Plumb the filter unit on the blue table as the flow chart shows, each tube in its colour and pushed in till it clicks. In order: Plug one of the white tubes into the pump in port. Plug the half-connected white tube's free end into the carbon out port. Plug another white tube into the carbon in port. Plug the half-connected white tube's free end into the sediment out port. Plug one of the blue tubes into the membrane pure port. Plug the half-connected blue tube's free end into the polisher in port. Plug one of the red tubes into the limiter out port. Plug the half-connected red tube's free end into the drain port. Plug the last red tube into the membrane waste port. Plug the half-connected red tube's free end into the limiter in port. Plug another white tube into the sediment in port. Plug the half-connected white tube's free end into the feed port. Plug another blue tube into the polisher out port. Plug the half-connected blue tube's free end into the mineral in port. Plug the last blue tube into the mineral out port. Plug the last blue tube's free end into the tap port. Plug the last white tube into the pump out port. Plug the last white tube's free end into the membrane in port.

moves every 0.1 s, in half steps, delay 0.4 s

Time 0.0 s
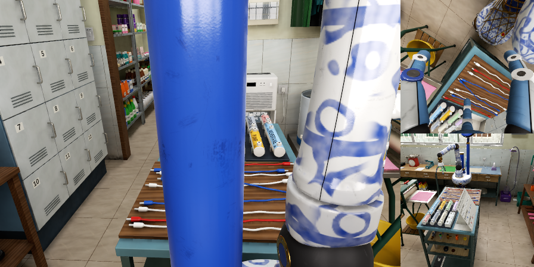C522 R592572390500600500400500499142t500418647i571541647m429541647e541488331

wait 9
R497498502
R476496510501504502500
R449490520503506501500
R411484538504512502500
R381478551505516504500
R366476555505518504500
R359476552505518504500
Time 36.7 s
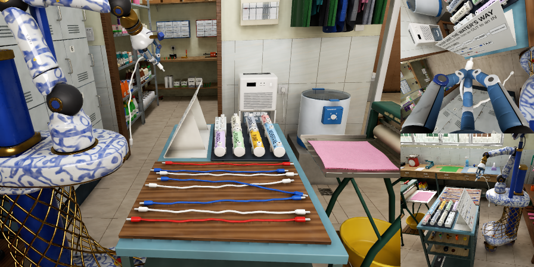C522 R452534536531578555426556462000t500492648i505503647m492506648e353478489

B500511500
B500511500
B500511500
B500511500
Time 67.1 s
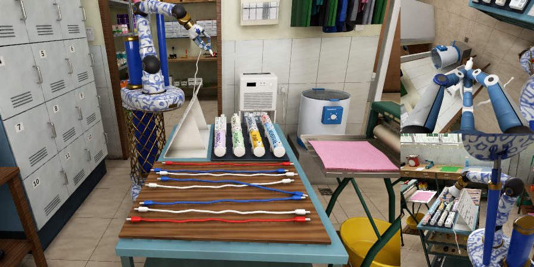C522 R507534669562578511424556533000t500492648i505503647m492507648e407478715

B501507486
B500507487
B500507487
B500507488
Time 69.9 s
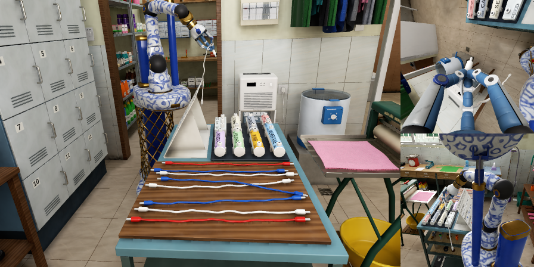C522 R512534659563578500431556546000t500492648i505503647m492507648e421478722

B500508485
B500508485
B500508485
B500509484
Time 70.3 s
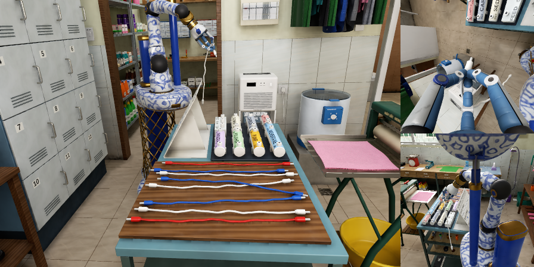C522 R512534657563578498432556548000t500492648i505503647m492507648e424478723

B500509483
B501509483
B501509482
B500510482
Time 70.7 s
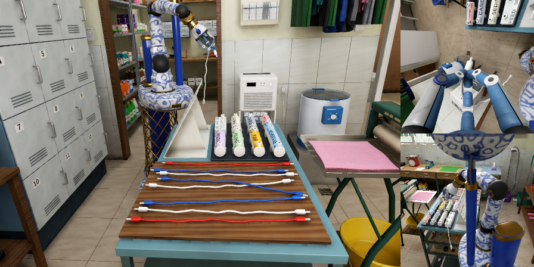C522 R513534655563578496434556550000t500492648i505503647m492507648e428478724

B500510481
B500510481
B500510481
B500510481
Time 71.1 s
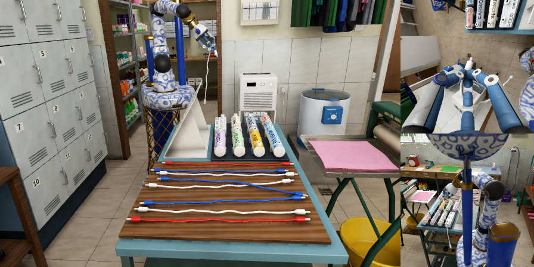C522 R514534651562578492437556554000t500492648i505503647m492507648e432478725

B501510482
B501510482
B500510482
B500509482
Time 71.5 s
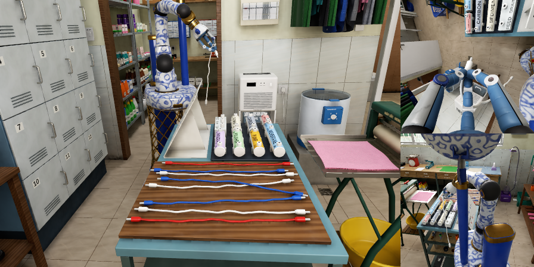C522 R514534648562578489440556558000t500492648i505503647m492507648e437478726

B500509482
B500509482
B500509483
B501509484
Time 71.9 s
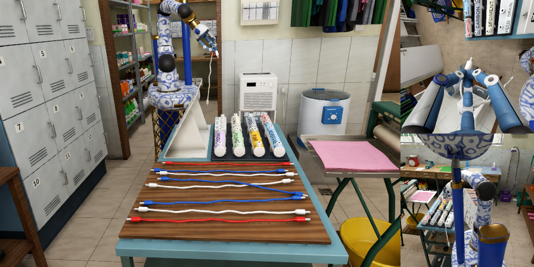C522 R515534645561578486443556561000t500492648i505503647m492507648e442478727

B501508485
B500508485
B500508485
B500507486
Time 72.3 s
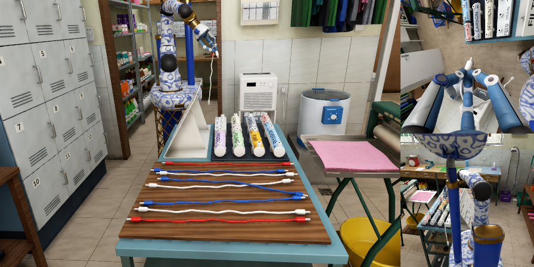C522 R515534642560578483447556564000t500492648i505503647m492507648e446478728

B500507487
B500506488
B500506489
B500505490
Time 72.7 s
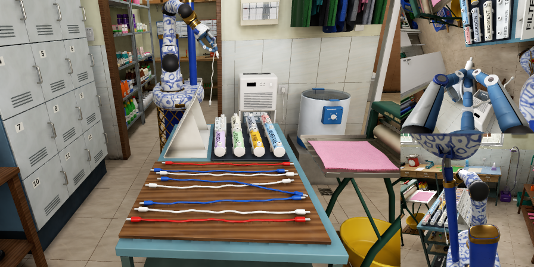C522 R515534639560578480449556566000t500492648i505503647m492507648e450478728

B500505491
B500504492
B500504493
B500503494
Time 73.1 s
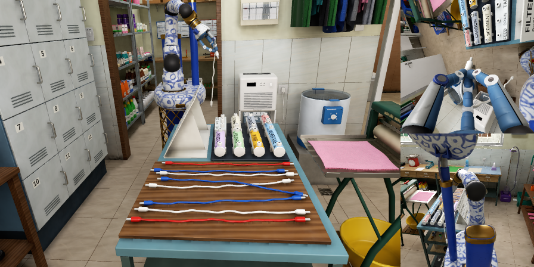C522 R515534637559578478452556568000t500492648i505503647m492507648e453478728

B500503495
B500502496
hold
hold
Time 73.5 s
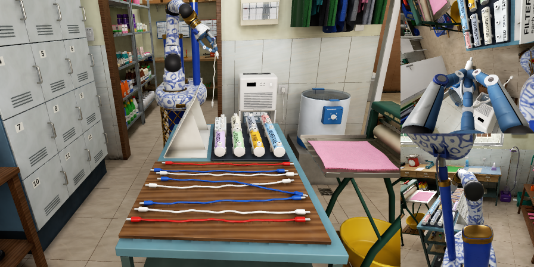C522 R515534636558578476453556569000t500492648i505503647m492507648e455478728

B500504494
B501511479
B501519464
B501522458
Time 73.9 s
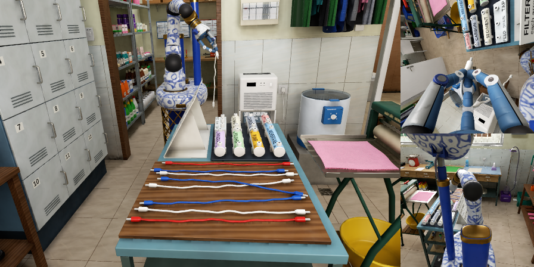C522 R515534635558578476454556569000t500492648i505503647m492507648e456478728

B501519464
B501511479
hold
B500501499
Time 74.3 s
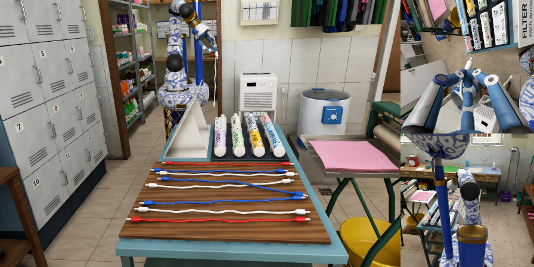C522 R515534631556578473458556572000t500492648i505503647m492507648e462478728

B500502500
B500504501
B500505501
B500506500
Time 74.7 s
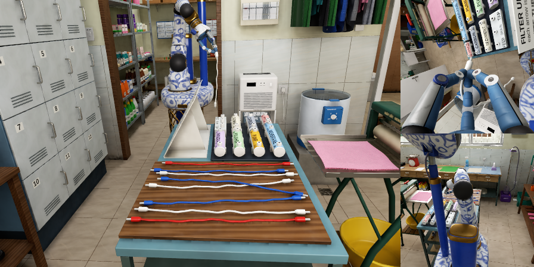C522 R514534627554578469463556574000t500492648i505503647m492507648e468478727

B500506500
B500507500
B500508500
B500509500
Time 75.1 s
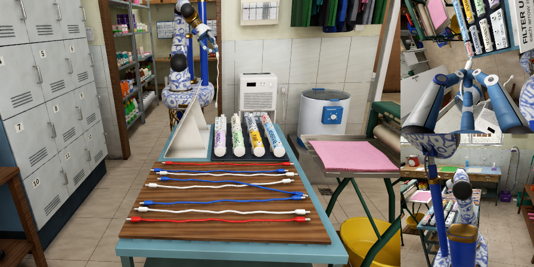C522 R516534627554578469463556574000t500492648i505503647m492507648e469478727

B500510500
B500510500
B500510500
B500511499
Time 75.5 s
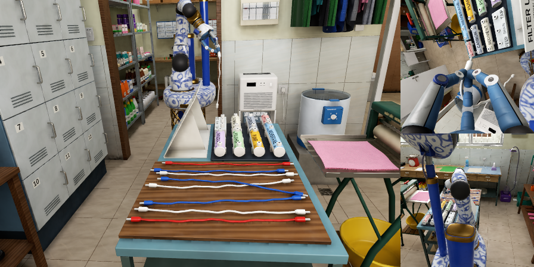C522 R518534627554578469463556574000t500492648i505503647m492507648e472478726

B500512499
B500511500
B500511500
B500511500
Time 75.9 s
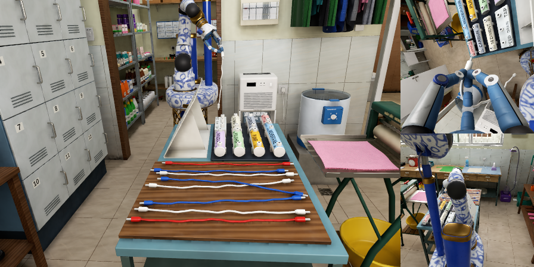C522 R523534626554578469463556574000t500492648i505503647m492507648e476478726

B500510500
B500510500
B500510500
B500509500
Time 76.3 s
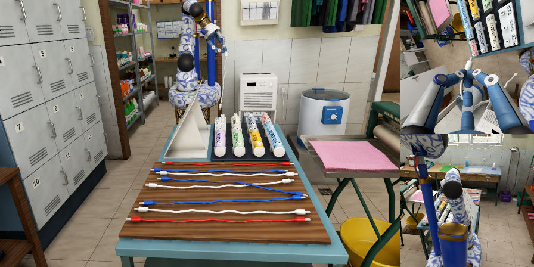C522 R527534626554578469463556574000t500492648i505503647m492507648e481478726

B500509500
B500508500
B500507500
B500506500
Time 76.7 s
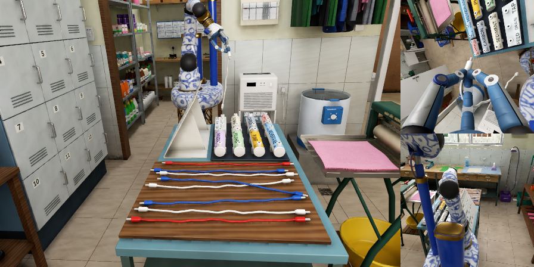C522 R532534626554578469463556574000t500492648i505503647m492507648e485478725

B500505499
B500503499
B500502500
hold
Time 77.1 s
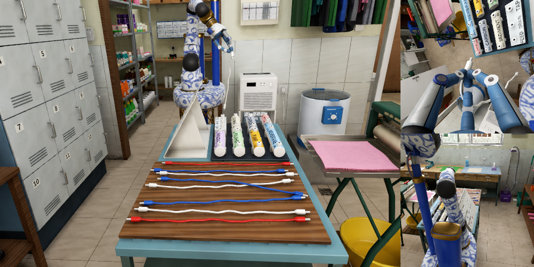C522 R535534625554578469463556574000t500492648i505503647m492507648e488478725

B500501500
B500502500
B500503500
B500505500
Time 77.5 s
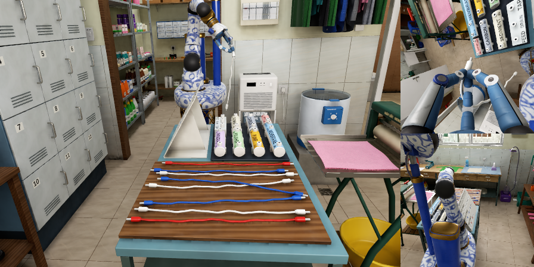C522 R536534625554578469463556574000t500492648i505503647m492507648e490478725

B500506500
B500508500
B500509500
B500510500
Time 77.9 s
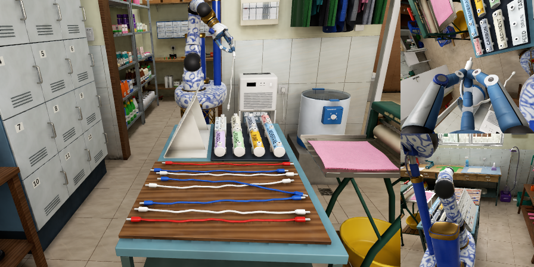C522 R537534625554578469463556574000t500492648i505503647m492507648e491478725

B500510500
B500510500
B500510499
B500510499
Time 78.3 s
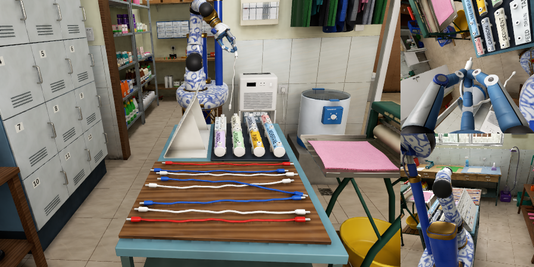C522 R540534625554578469463556574000t500492648i505503647m492507648e494478724

B500510500
B500508500
B500507500
B500505500
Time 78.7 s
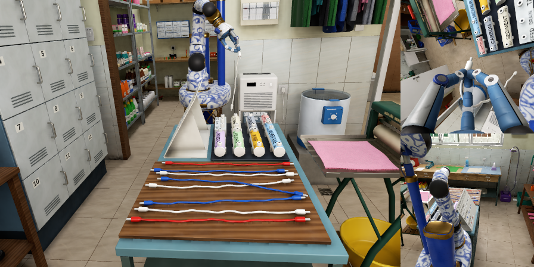C522 R545534624554578469463556574000t500492648i505503647m492507648e498478724

B500503500
hold
hold
hold
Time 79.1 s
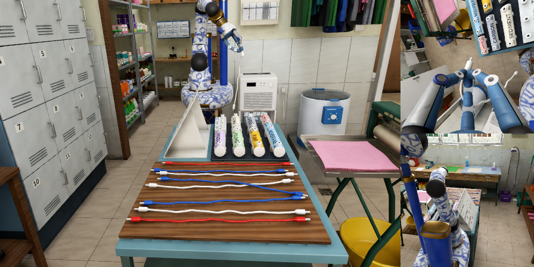C522 R548534624554578469463556575000t500492648i505503647m492507648e502478724

hold
hold
hold
hold
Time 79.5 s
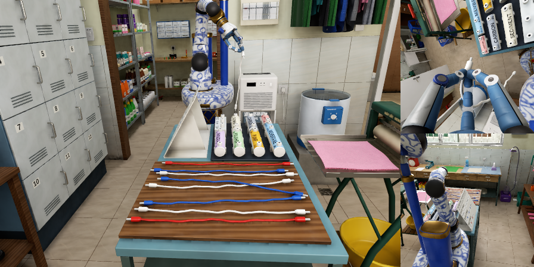C522 R549534624554578469463556575000t500492648i505503647m492507648e502478724

hold
hold
hold
hold
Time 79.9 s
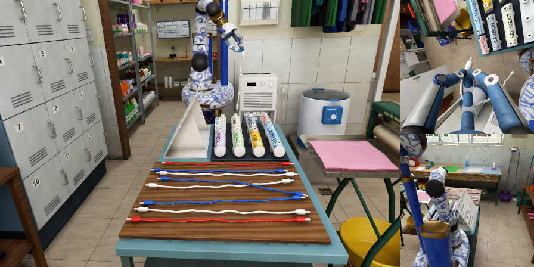C522 R549534624554578469463556575000t500492648i505503647m492507648e502478724

hold
hold
hold
hold
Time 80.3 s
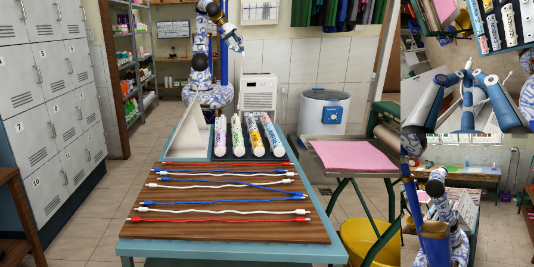C522 R549534624554578469463556575000t500492648i505503647m492507648e502478724

hold
hold
hold
hold
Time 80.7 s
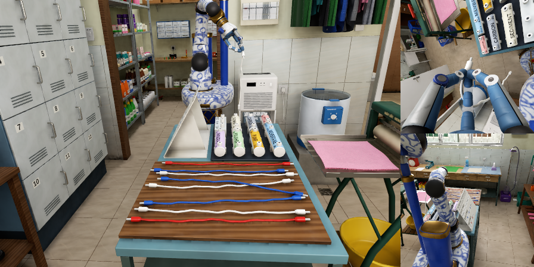C522 R549534624554578469463556575000t500492648i505503647m492507648e502478724

hold
hold
hold
hold
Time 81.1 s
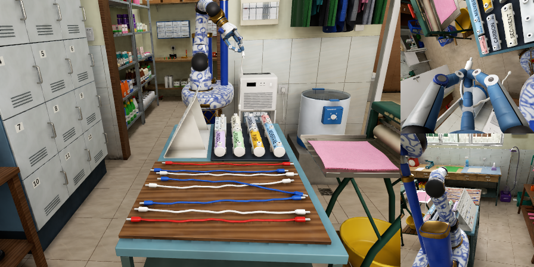C522 R549534624554578469463556575000t500492648i505503647m492507648e502478724

hold
hold
hold
hold
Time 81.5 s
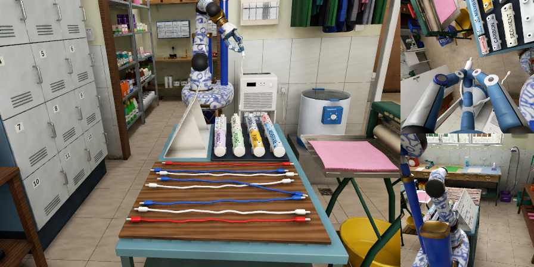C522 R549534624554578469463556575000t500492648i505503647m492507648e502478724

hold
hold
R501508474512494505500
R504522444524486509500
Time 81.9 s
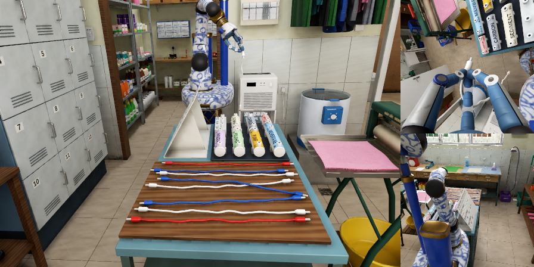C522 R549534624554578469463556575000t500492648i505503647m492507648e502478724

R505548409534482510500
R505572390537482511500
R503592390532490507500
R504606396523496503500
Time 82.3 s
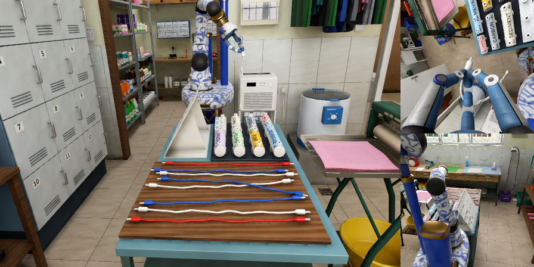C522 R549535621553581474460551576000t500492648i505503647m492507648e502477720

R509610400516500500500
R514610401516502500500
R519610401516502500500
R522610399516502500500
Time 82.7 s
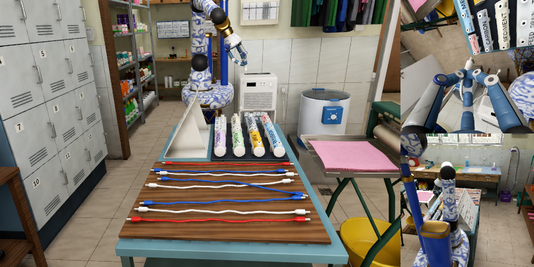C522 R550548603550587499449530581000t500492648i505503647m492507648e496475680

R522604404516502500500
R520602412516502500500
R516596433513502499500
R512584456509502499500
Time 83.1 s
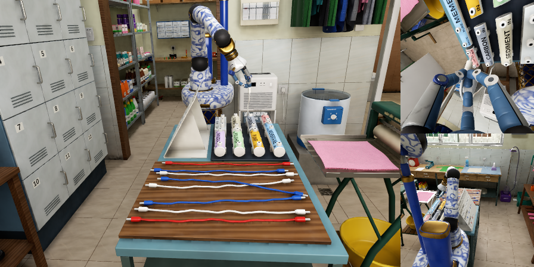C522 R553574580549586513449517584000t500492648i505503647m492507648e495489647

R505560476504502500500
R503540489
R501520495500500500500
R500504500
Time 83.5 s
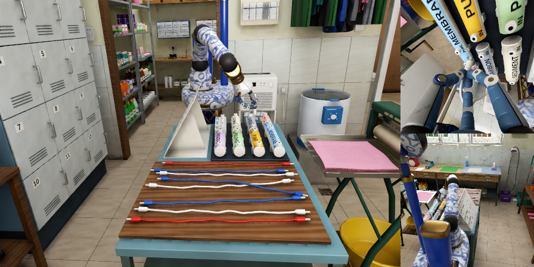C522 R556593564549584522449507586000t500492648i505503647m492507648e500514624

hold
hold
hold
hold
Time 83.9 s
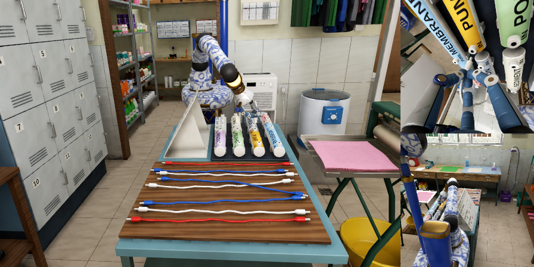C522 R557603561549584525449505586000t500492648i505503647m492507648e502523619

R498504492503500501500
R493506483506500499500
R492510479509500499500
R493510483509500499500
